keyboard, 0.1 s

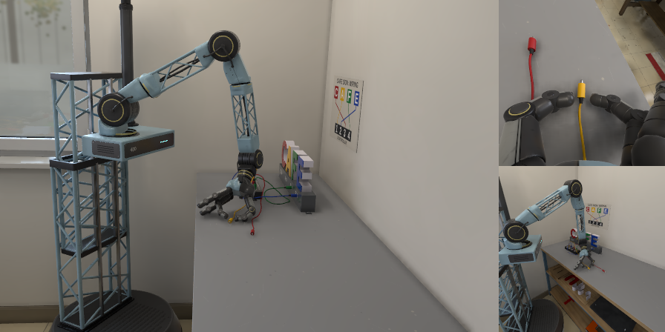R -46 620 1675, -24 71 -66, -97 -13 22, 25, tips 0 -24 157, 30 125 157, 0 24 160, -30 122 159. Base. Camera 630, 1 24 97, 100 -4 0

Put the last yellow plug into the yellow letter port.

-
